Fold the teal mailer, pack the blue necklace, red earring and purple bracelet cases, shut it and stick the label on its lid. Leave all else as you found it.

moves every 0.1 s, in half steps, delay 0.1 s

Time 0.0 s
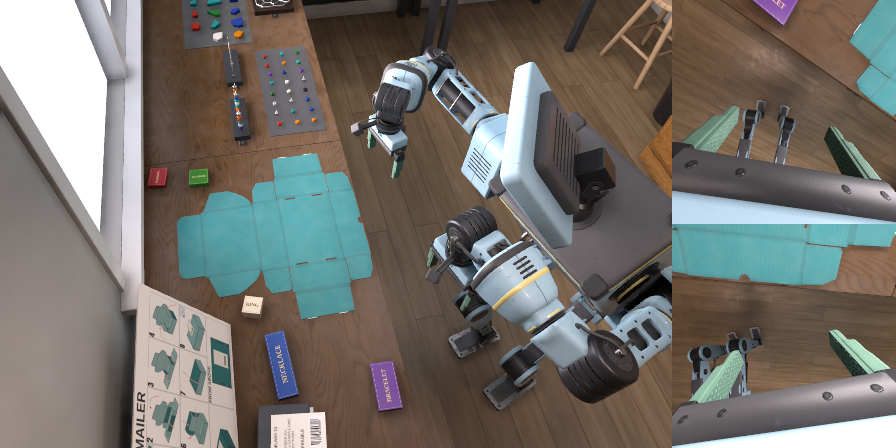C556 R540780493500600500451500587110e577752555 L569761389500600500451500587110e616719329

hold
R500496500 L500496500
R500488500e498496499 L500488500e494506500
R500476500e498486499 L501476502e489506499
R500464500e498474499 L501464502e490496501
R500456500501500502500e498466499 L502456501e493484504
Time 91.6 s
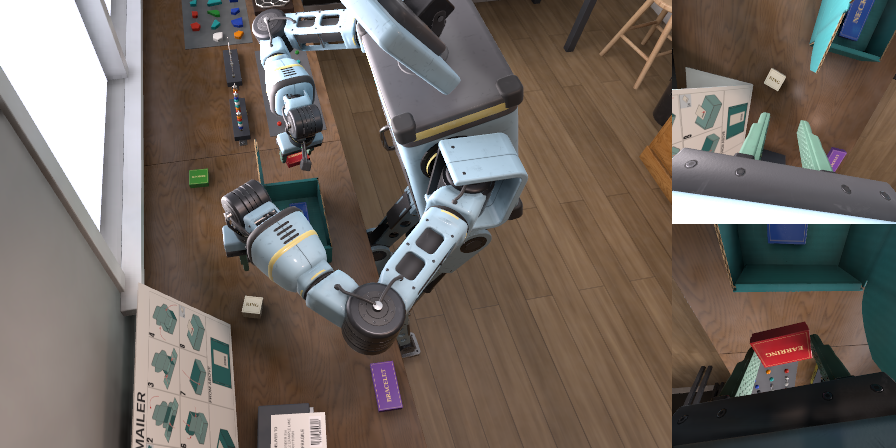C556 R482787499487594532408500462063e467728558 L466755396500600500598500519037e521707343

R530498398498530499500e481450375 Le501492498
R524502397500526500500e494466385
R511504395500516500500e507492395
R500520399498508499500e516516409
R493540409e521528421
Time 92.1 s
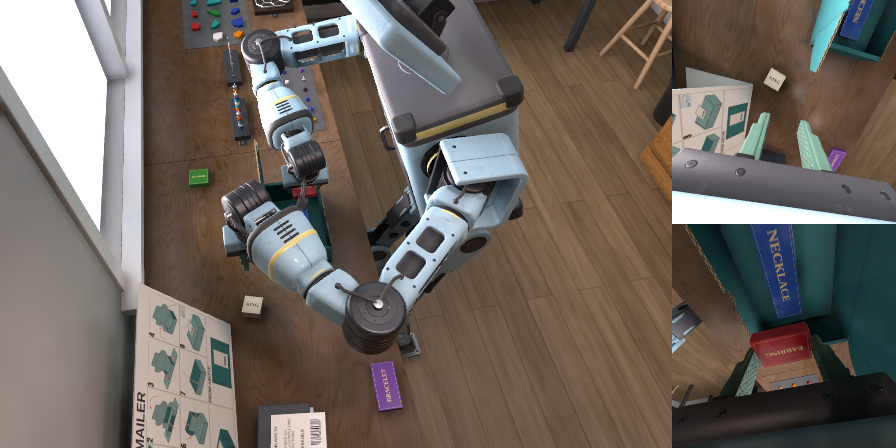C556 R488788470494594535402501482063e463720525 L466755396500600500598500519037e522706343

R490564436e520538443
R493590469e520550470
R497586492e515546488
R497560501499498502518
R499532502
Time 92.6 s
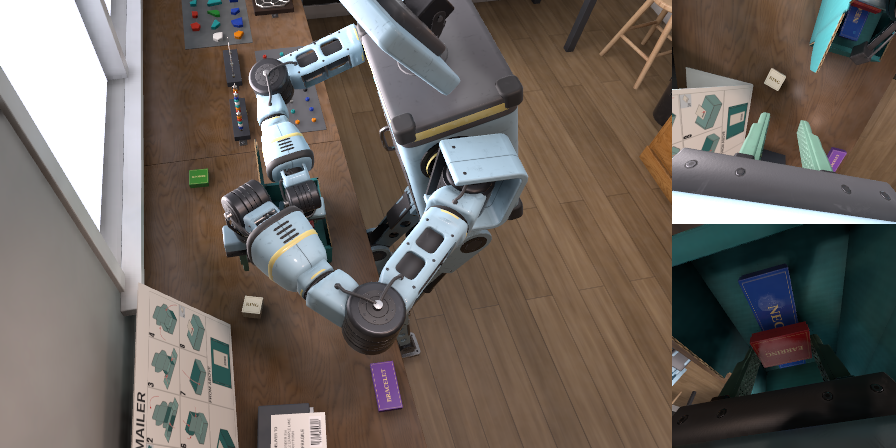C556 R486807459495594534401500483063e468730511 L466755396500600500598500519037e522706343

R500512500
hold
hold
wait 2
R500492500 L506504497500500500540
R500454500 L536520478500502500540
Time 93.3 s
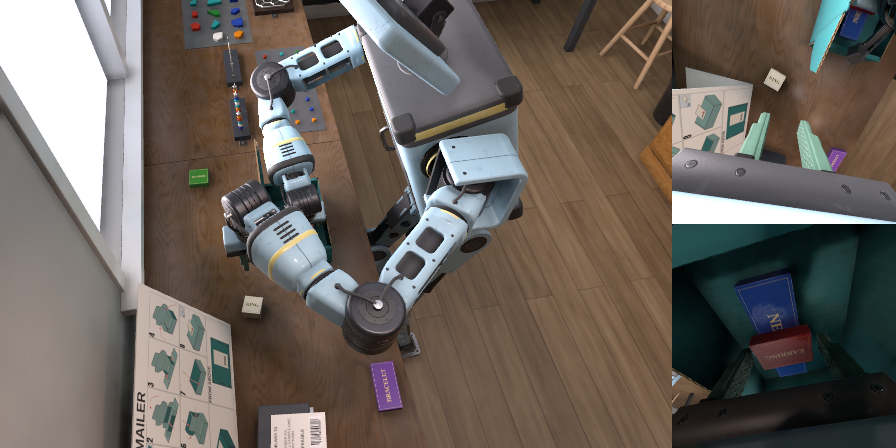C556 R486809459494594534402500482081e469733511 L466755396500600500598500519037e522706343

R502414505498500499500 L567538458500502500535
R506406528496500500500 L583548448
R509422556492500498494 L585550449
R507448582488500496500e476464598 L582548450501502498500
R503466598486502497500 L582548450
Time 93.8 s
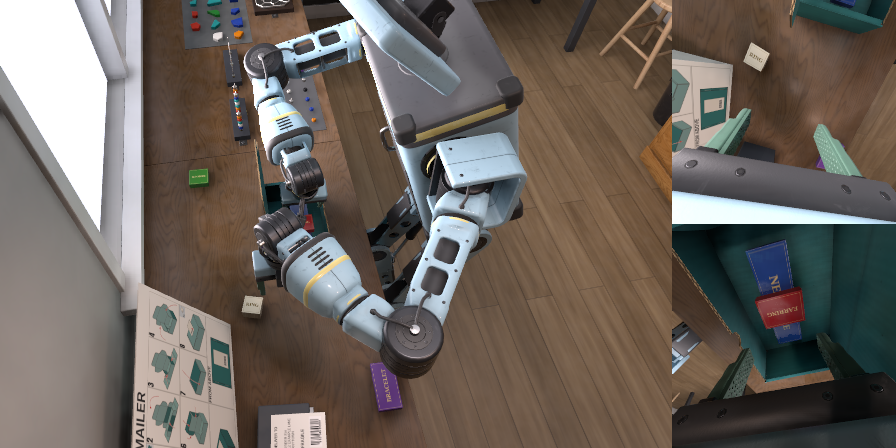C556 R487791465494595530402500482081e464723520 L483765386500600500598500518081e539710334

R493474600484502496494 L582548450500502500500
R483474597484500496500 L583548448500502500500
R475472595486500497494 L583546448500502500500
R473474596486500497500 L583548448
R473474596484500496494 L583548448500502500500
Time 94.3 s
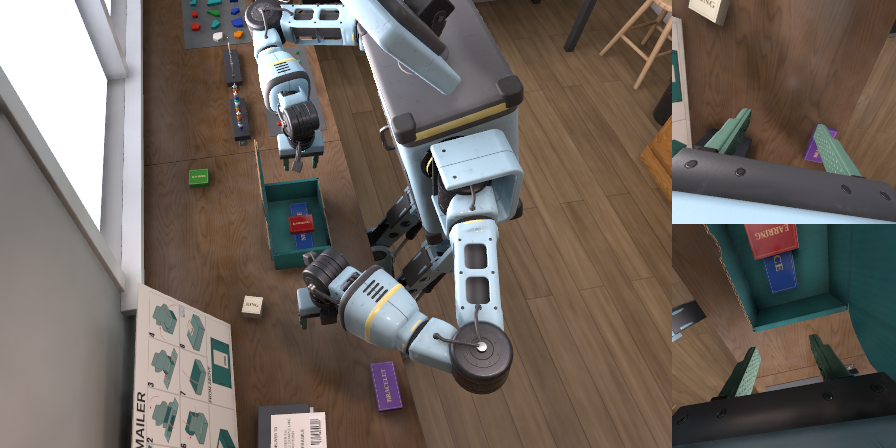C556 R484783491497599516401500483063e464717556 L505778372500600500599500517081e568711329

R473474596484500496500 L583548448
R471472595486500497494e581472632 L582548450
R473474587486500497500 L580548449500502500500e581480522
R484484553492500498494 L581548447e575480525
R493496519 L577544452e566480525
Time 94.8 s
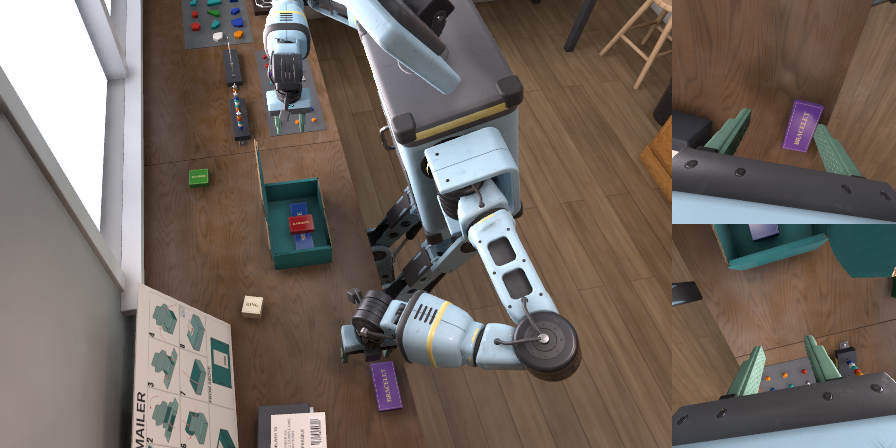C556 R476775517499600501402500483051e483710593 L527792358500600500599500515081e593706333

R497500501501500498494 L548528468
L515510488
R500500500500500500497
R500502500 L499500502498502499500
hold
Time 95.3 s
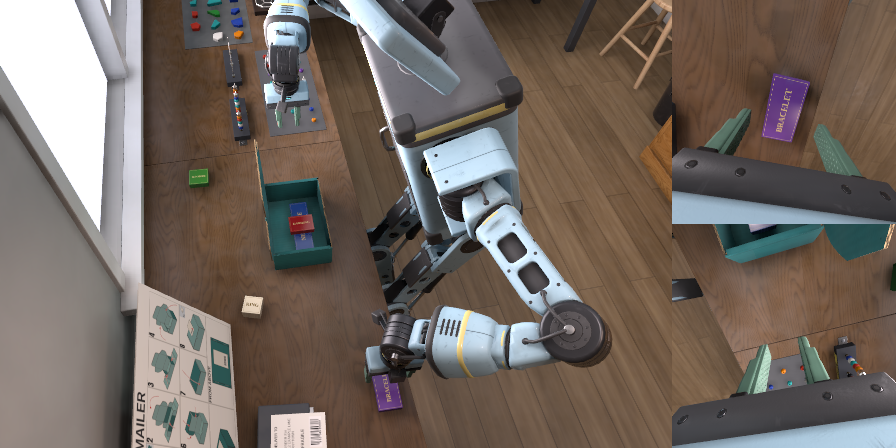C556 R475774519500600500402500483036e486710596 L538798351500600500599500515081e602703336

hold
L501522498
L505544496
L505552496
L505550496
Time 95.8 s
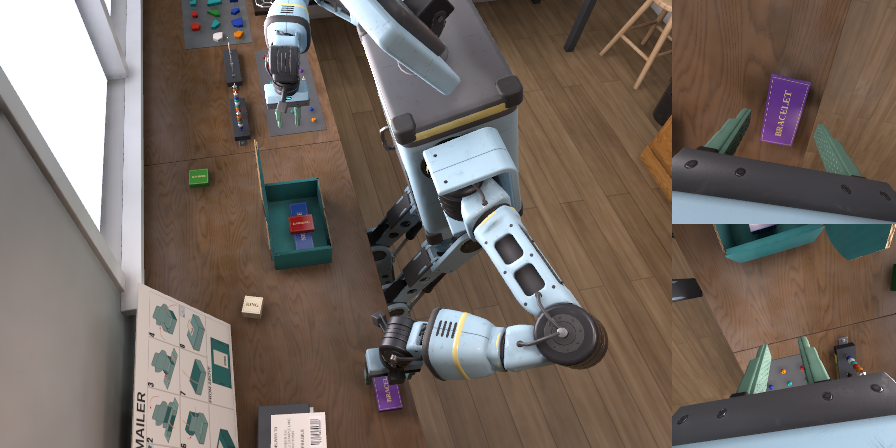C556 R475775519500600500402500482036e486710596 L538803351500600500599500514081e600704335

L502544496
L501536498
L500522500
hold
hold
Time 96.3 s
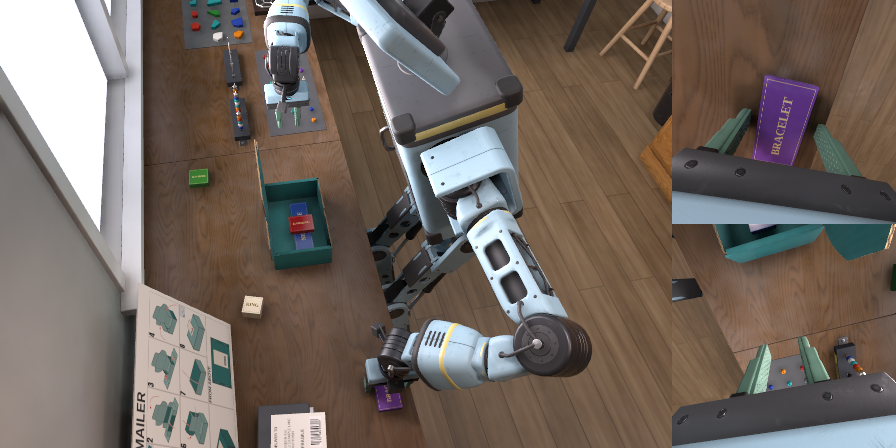C556 R475775519500600500402500483036e486710596 L539813350500600500599500514081e593707333

L502498501500500500467
hold
L500500500
hold
hold
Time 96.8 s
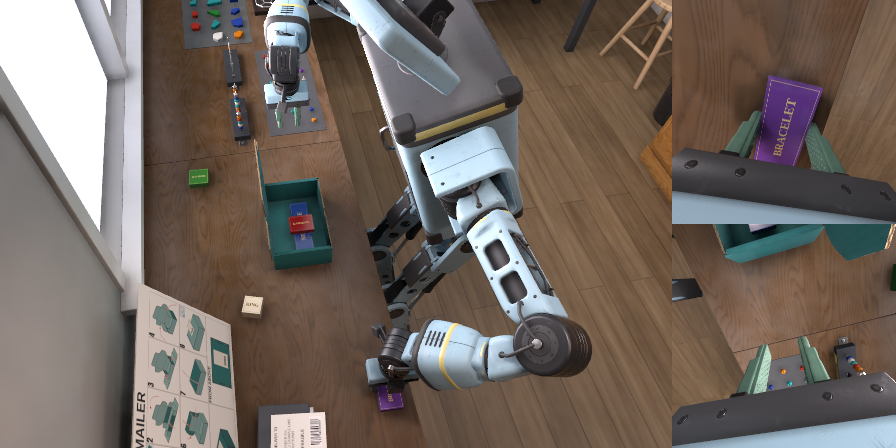C556 R475775519500600500402500483036e486710596 L539813350500600500599500514055e593707333

hold
L500498500500500500492
L500480500
L498462499
L499470502
hold
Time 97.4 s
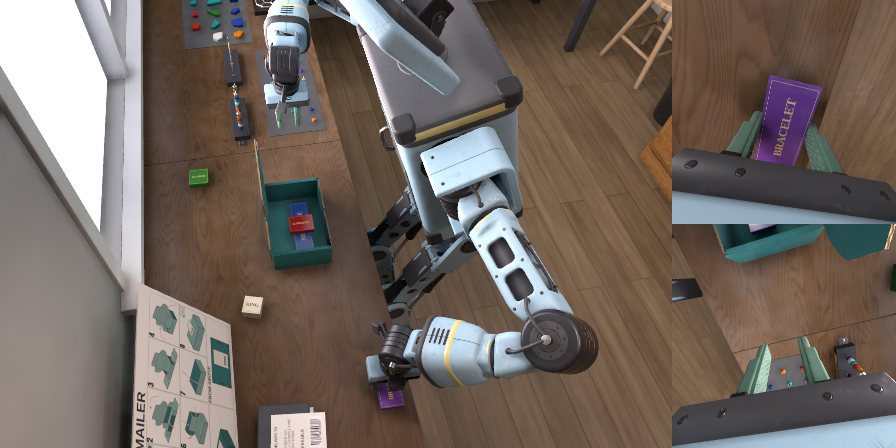C556 R475775519500600500402500482036e486710596 L539808350500600499599500514053e596705333

L500500500
hold
L495496502500500500504
L465478520
L434458540
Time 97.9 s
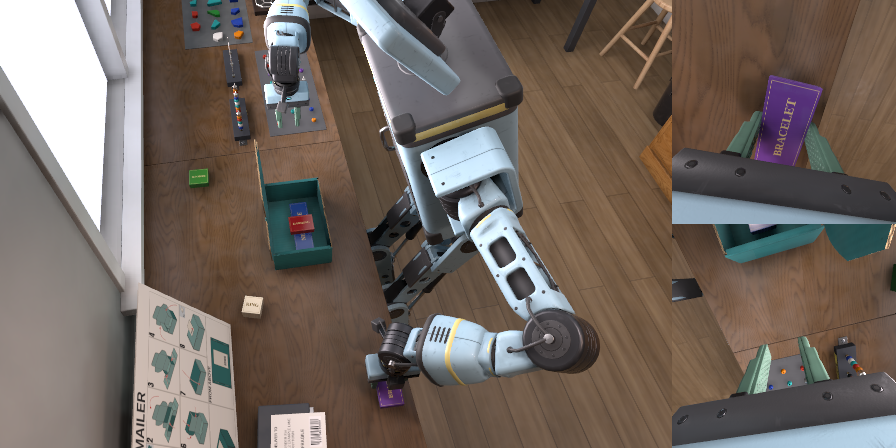C556 R475775519500600500402500482036e486710596 L538807351500600500599500514053e596705334

L418448550
L417450552501498498500
L421454558
L426458565
L430464574
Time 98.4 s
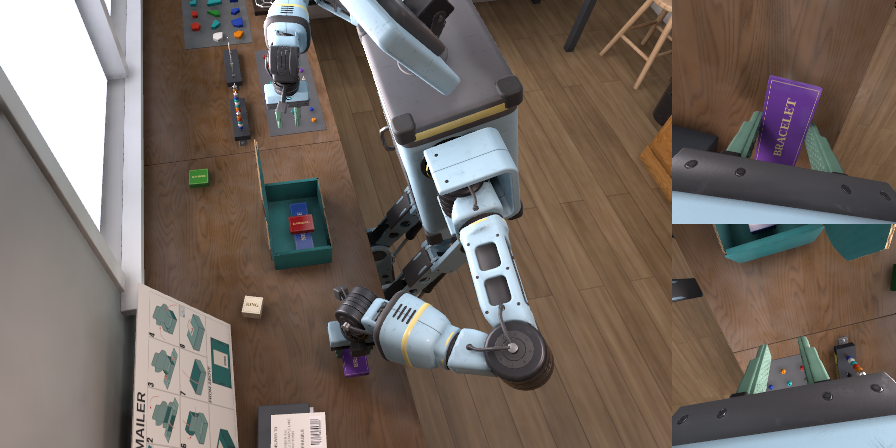C556 R475775519500600500402500483036e486710596 L517794365501600500599499515054e581710330

L436472584e394516499
L443480592
L451486594499498502500
L460492599
L466492602
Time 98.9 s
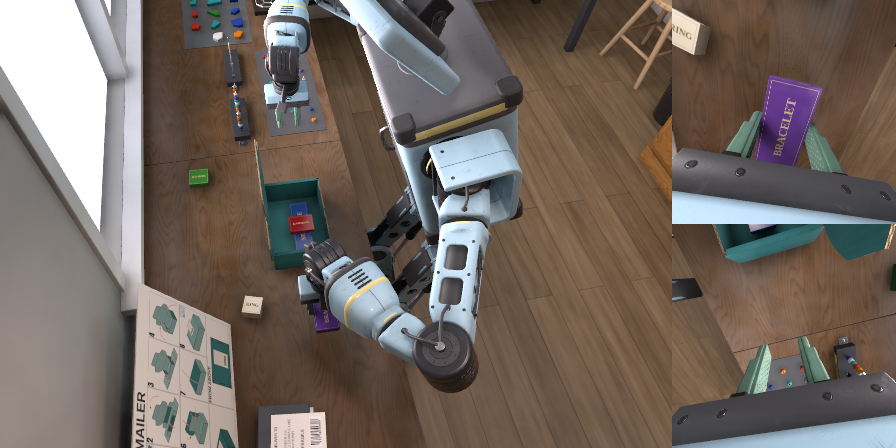C556 R475775519500600500402500483036e486710596 L501788389500600499599500516054e552716331

L474494606e390516542
L482496608e392514552
L488496606503498499500e401518561
L491496608e405522570
L495496610e409522579
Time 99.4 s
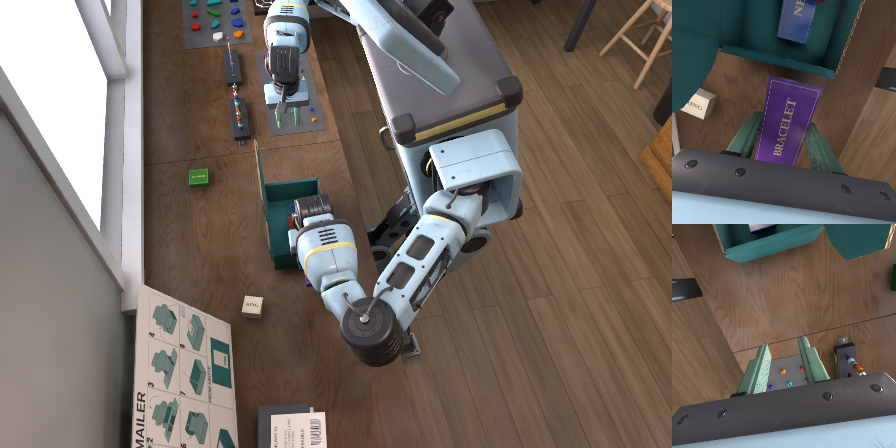C556 R475775519500600500402500483036e486710596 L495787418500600500599500517054e523721344

L494498607e414520588
L485500607e422518595
L477504605e431518599
L468512601
L463528589499500502500
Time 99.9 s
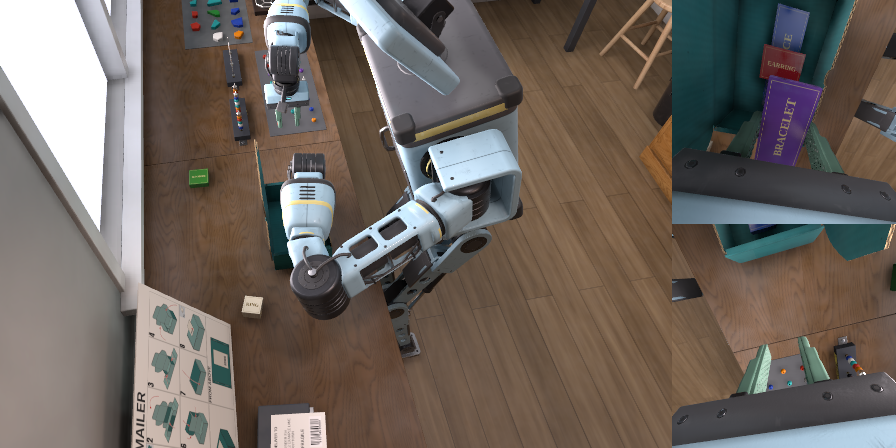C556 R475775519500600500402500483036e486710596 L491787447501600500599499517054e500726368

L470556563
L482580536
L491574513502500501500
L497550501502500501518
L499524497
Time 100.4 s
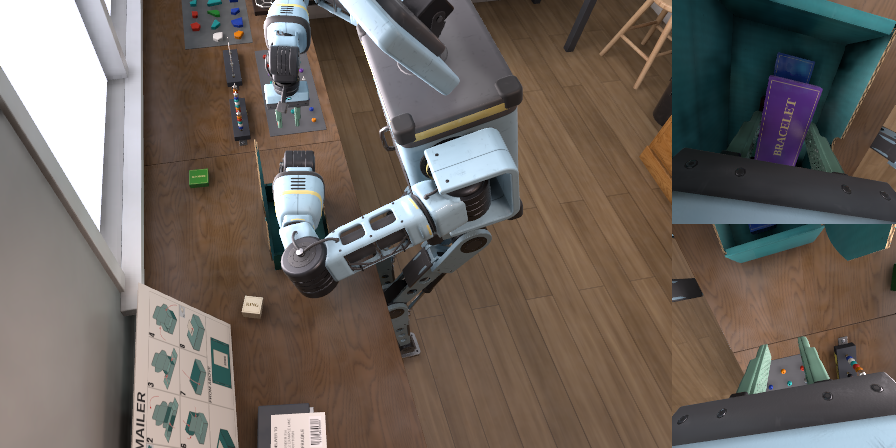C556 R475775519500600500402500482036e486710596 L486803460500600500599500517054e495736384

hold
hold
hold
hold
L503456495e493472492
L507414486e492450476
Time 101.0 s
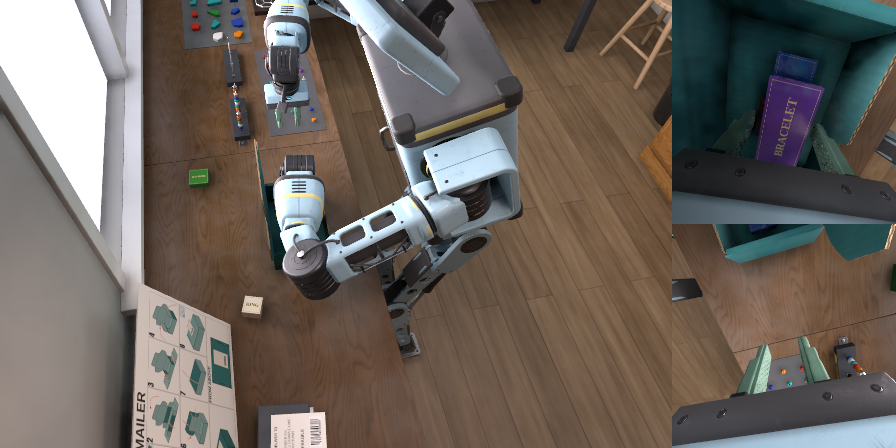C556 R475775519500600500402500483036e486710596 L486804459500600500599500517072e496737384

L521416459506500501500e512454441
L535442432512500502494
L536458413515500501500
L528464406517500502494
L517466403517500502500
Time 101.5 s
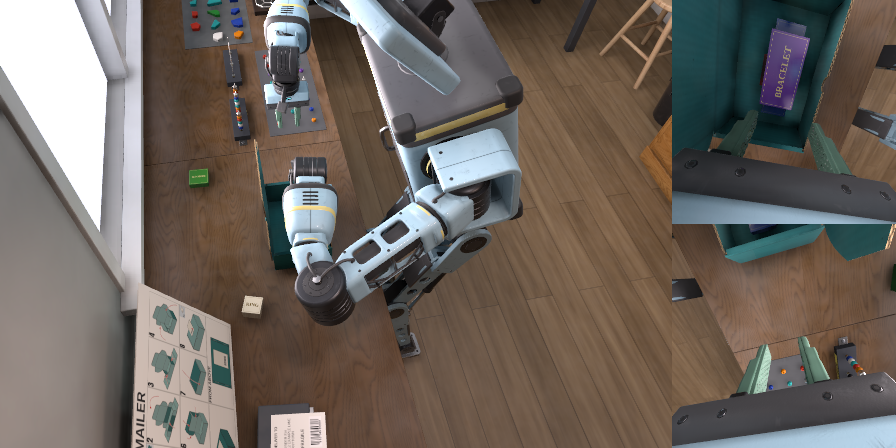C556 R475775519500600500402500483036e486710596 L493785444498600509599500517062e502727366

L508464403515500501494
L503464403515500501500
L501464402515500501494
L502462400514498503500
L501464406514498503494
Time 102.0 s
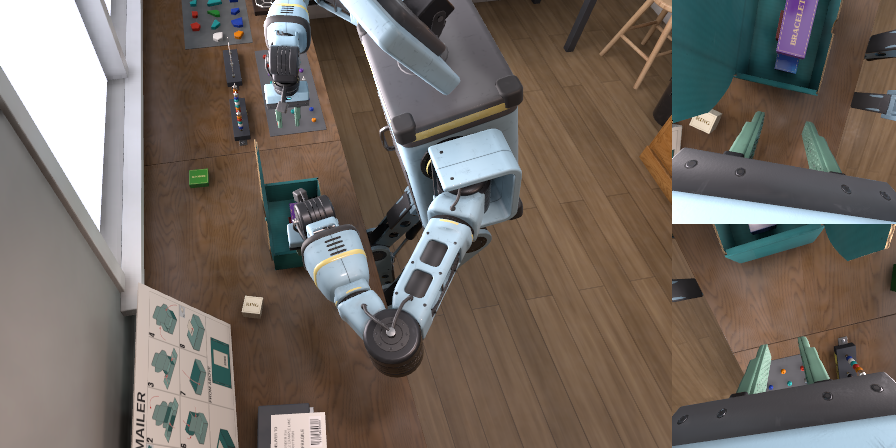C556 R475775519500600500402500483036e486710596 L494775417496597524599500517050e532720339

L501478442
L498494481502500501494
hold
L499500502500500500495
B499500500
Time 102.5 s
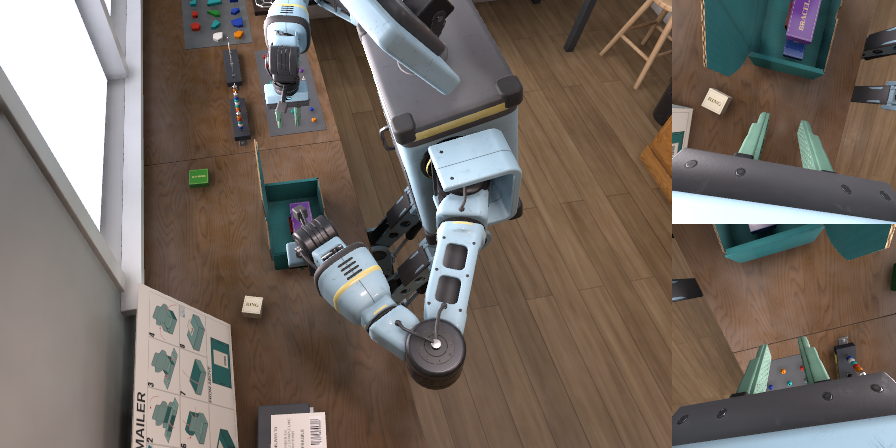C556 R475775519500600500402500483036e486710596 L494772407494595530598500517033e548716332

B492501500
B479501499
B464502498
B452503497
B445504497
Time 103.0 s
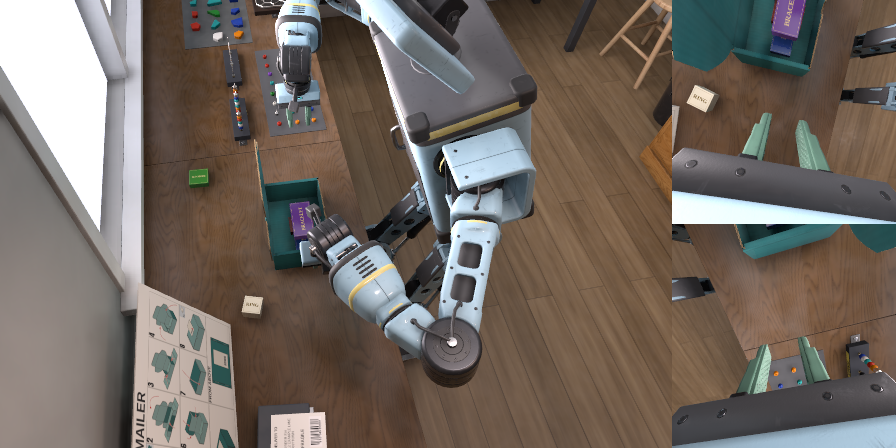C556 R486775521501600500401501483036e494710597 L505772408495595530599500517033e555716333

B442504497
B444504497
B450503497
B460502497
L496502500 B473502498
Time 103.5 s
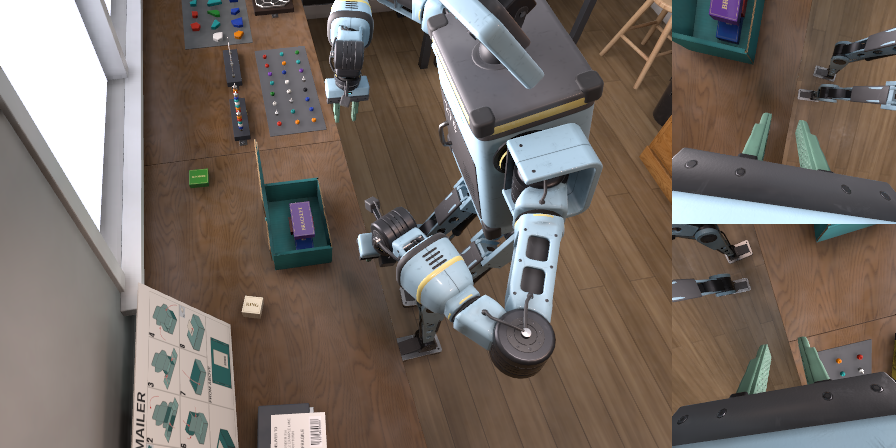C556 R517774526500600500401500484036e526710602 L535771413495595530599501516033e584716337

B488501499
hold
hold
hold
hold
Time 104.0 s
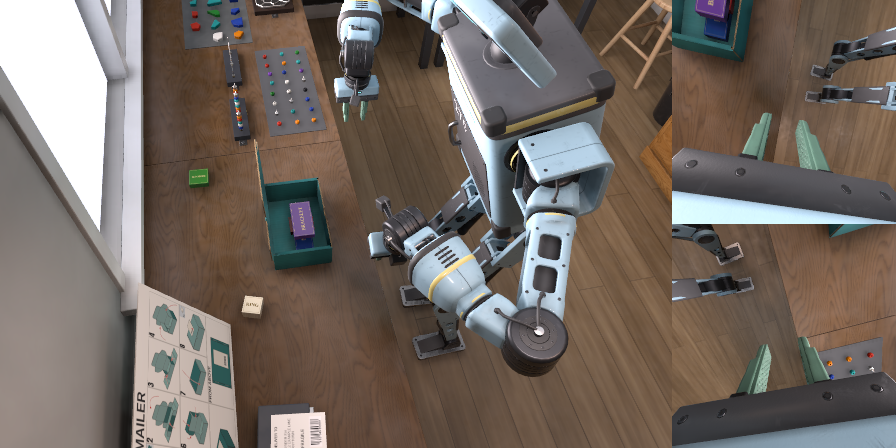C556 R521775526500600500401500484036e533710603 L538772414495595530599500516033e590716338

hold
hold
hold
R469476476 L470496497504500500500
R440450450 L444490492508500502500
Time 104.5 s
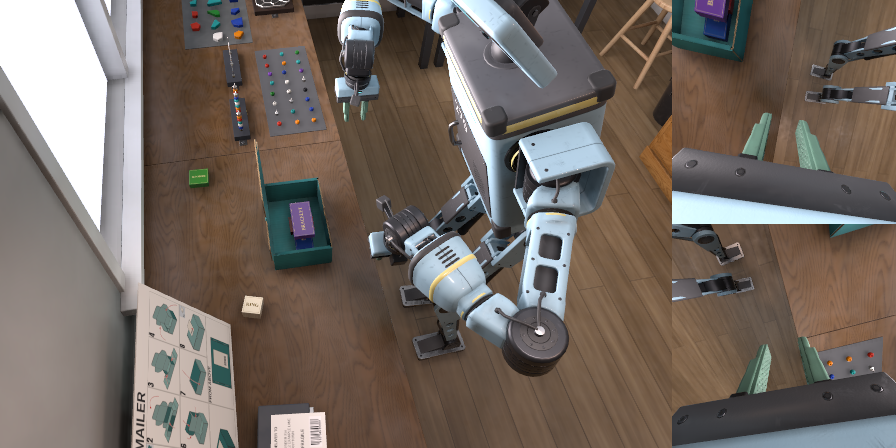C556 R521774526500600500401500484036e533710603 L538772414495595530599500516033e590716338

R428440438 L429488490510500503500
R428442438 L429488490510498503500
R430442439 L431488491508498502500
R431442441500498500500e459466433 L433488491509500500500
R431440441 L433488491511500501500
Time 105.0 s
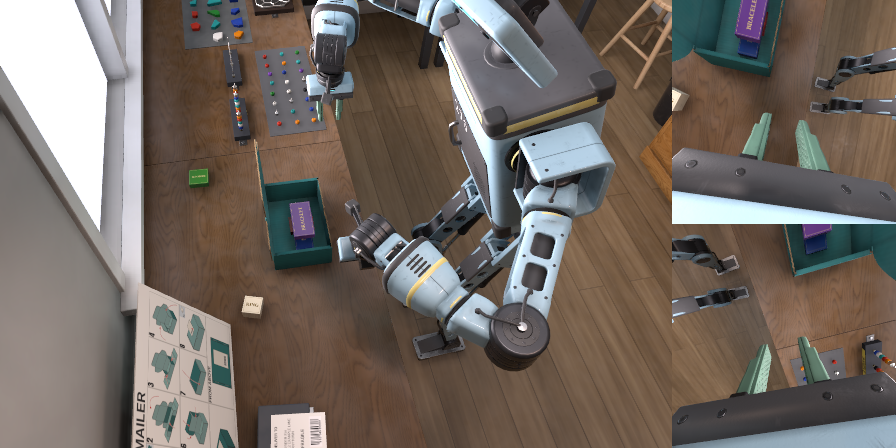C556 R502758510501600500401501484036e520704587 L519768411494592538599500516033e583717340

R429440440 L432488489510500503500e469498514
R430440439 L431486491510498503500
R430444439 L431486491510498503500
R429450436 L434490490508500502500
R430456430 L433488491508500502500
